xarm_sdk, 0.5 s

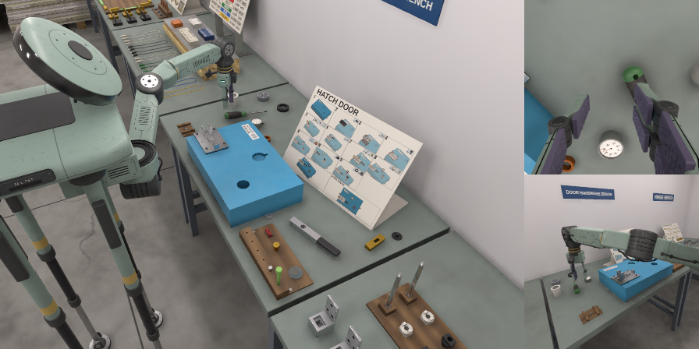R 695 440 113, -1 -1 -100, 59 81 -2, 47. Base. Camera 153 -980 1042, 33 67 -67, 89 -45 0
arm.set_servo_cartesian([694.6, 440.0, 112.7, -179.0, -0.1, 143.7])
arm.set_gripper_position(334)
base.move(0.0, 0.0, 0.0)

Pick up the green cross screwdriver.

arm.set_servo_cartesian([731.1, 468.0, 84.0, -180.0, -0.1, 170.3])
base.move(0.2, -0.1, 0.0)
